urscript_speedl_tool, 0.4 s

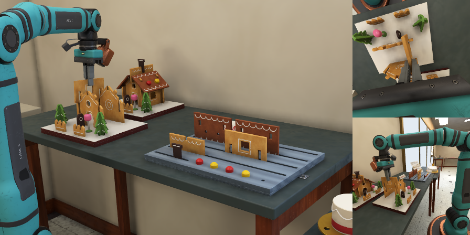R -336 313 1668, -5 100 -6, -76 0 65, 7. Camera 474, -1 27 96, 100 4 0

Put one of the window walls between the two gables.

speedl(in_tool([-0.001, 0.001, 0.024, 0.00, 0.01, 0.00]), a=5)
rq_move(237)
